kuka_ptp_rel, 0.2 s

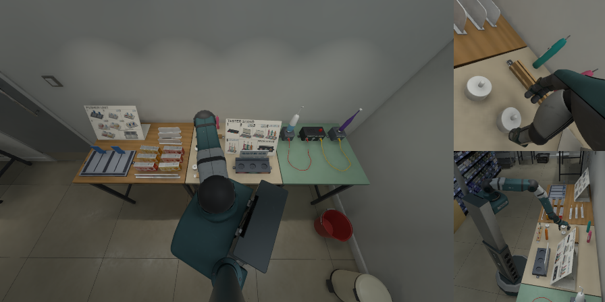R joints 53 90 72 -19 0, 434 -466 72, 0 0 -100, 61 -79 0, 60, tips 15 9 124, 24 84 125, 6 85 125. Torso joints 980. Base. Head -64 57. Camera -29 110 1098, 24 -48 -84, -90 -44 0

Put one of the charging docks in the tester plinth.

PTP_REL {A1 0.01, A2 2.57, A3 -2.95, A4 0.39, A5 -0.01}
